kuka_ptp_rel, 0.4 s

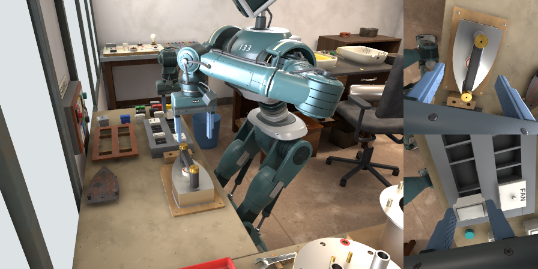R joints 68 48 -71 131 -100 102 -5, 335 -160 94, 1 0 -100, 99 -10 1, 44. L joints 100 66 -86 114 99 -100 -48, 399 297 195, 0 0 -100, 99 -11 0, 75. Torso joints 346. Base. Camera 649 979 560, -33 -83 -45, -93 37 0

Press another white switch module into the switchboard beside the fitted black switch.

R: PTP_REL {A1 -2.07, A2 0.42, A3 -1.49, A4 -0.34, A5 -3.05, A6 -1.73, A7 -0.37}
R: GRIP(35.8)
